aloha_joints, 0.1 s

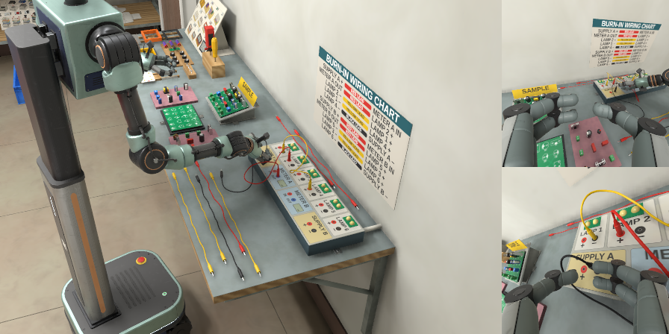R joints -2 12 85 49 -37 82, 576 -233 104, 75 34 -57, 1 -86 -51, 18, tips 0 -18 129, 12 17 131, -12 17 131. L joints -32 21 139 48 -38 60, 423 148 323, 77 -54 -33, -58 -82 0, 18, tips 0 18 130, 12 -17 130, -12 -17 130. Torso joints 870. Base. Camera -381 -1540 1197, 46 67 -59, 82 -57 0
[-0.556, 0.368, 2.422, 0.838, -0.668, 1.040, 0.14, 0.000, 0.018, 0.130, 0.012, -0.017, 0.130, -0.012, -0.017, 0.130, -0.029, 0.203, 1.479, 0.848, -0.640, 1.429, 0.14, 0.000, -0.018, 0.129, 0.012, 0.017, 0.131, -0.012, 0.017, 0.131, 0.870, 0.000, 0.000, 0.000]

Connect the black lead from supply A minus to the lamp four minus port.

[-0.555, 0.368, 2.421, 0.837, -0.669, 1.040, 0.15, 0.000, 0.019, 0.129, 0.012, -0.017, 0.131, -0.012, -0.017, 0.131, -0.112, 0.268, 1.672, 0.803, -0.722, 1.434, 0.14, 0.000, -0.018, 0.129, 0.012, 0.017, 0.131, -0.012, 0.017, 0.131, 0.870, 0.000, 0.000, 0.000]
